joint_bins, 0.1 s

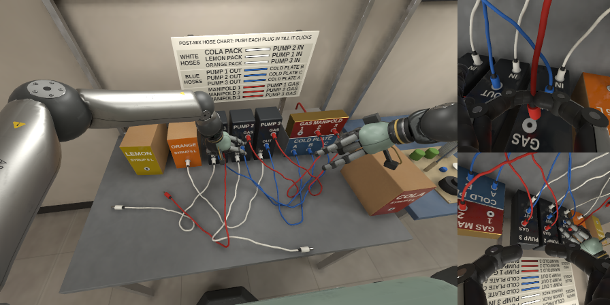R joints 126 100 -114 123 -62 8 -7, 490 -390 328, 54 38 -75, -58 82 0, 25, tips 0 -22 129, 23 102 129, 0 21 131, -23 102 129. L joints 96 6 -114 77 -52 -2 74, 641 -56 167, 30 -20 -93, 3 98 -20, 0, tips 0 9 129, 23 -85 141, 0 -6 132, -23 -85 141. Torso joints 813. Base. Camera 133 -13 738, 66 -8 -75, -13 -99 0

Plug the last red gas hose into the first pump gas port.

128 128 128 128 128 128 128 50 128 128 128 128 128 128 128 128 128 128 128 128 128 129 127 129 131 125 125 0 128 128 128 128 128 128 128 128 128 128 127 128 128 128 128 128
